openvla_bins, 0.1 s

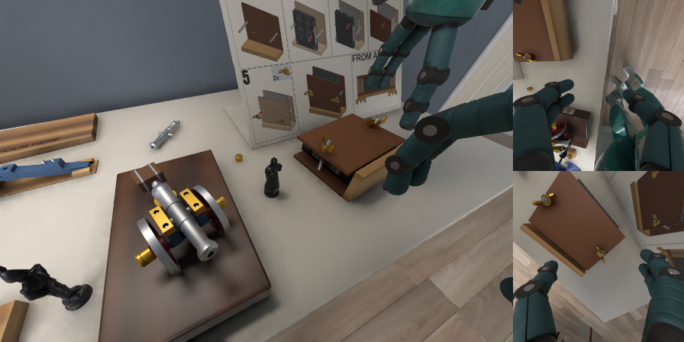R 210 -117 284, -2 71 71, 15 -70 70, 121, tips 0 -70 146, 12 68 147, -12 69 147. L 146 38 129, -9 56 82, 44 76 -48, 71, tips 0 45 146, 12 -43 146, -12 -44 147. Base. Head 15 45. Camera 226, 0 -71 -71

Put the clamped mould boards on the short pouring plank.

126 129 127 128 103 106 255 128 127 127 128 128 128 128 128 128 127 129 127 128 128 128 145 128 128 128 128 128 128 128 128 128 128 128 128 128 128
